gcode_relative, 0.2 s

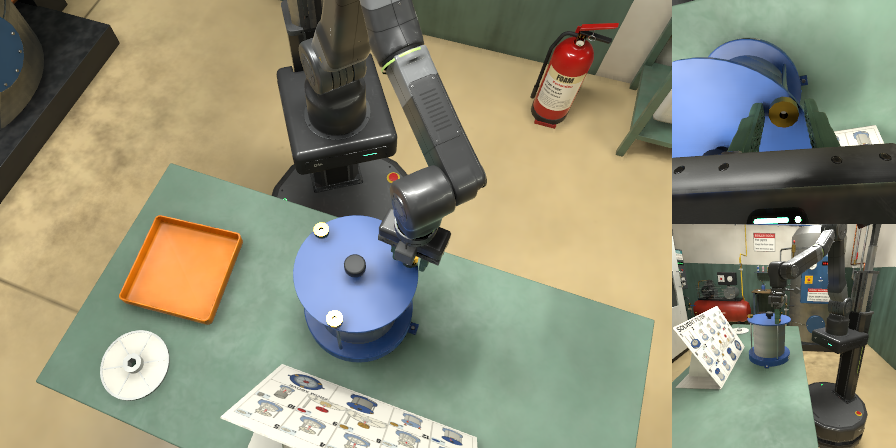R 546 46 244, 0 0 -100, 63 78 0, 41. Base. Camera 917 -111 1170, -45 4 -89, 20 98 -6

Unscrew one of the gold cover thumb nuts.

G91 G1 X0.3 Y-0.3 Z-0.1 A0.1 B-0.1 C-25.5 S40.9
